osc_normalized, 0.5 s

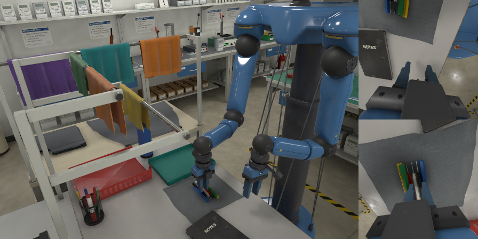R 496 -46 34, 0 0 -100, 100 -5 0, 20. L 395 139 82, 18 -1 -98, -98 6 -18, 41. Base. Camera 1057 674 834, -48 -76 -45, -83 56 -5

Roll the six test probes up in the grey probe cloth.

[-0.001, 0.000, 0.114, 0.000, 0.000, 0.000, 0.57, 0.000, 0.000, 0.000, 0.000, 0.000, 0.000, 0.13, 0.000, 0.000, 0.000]
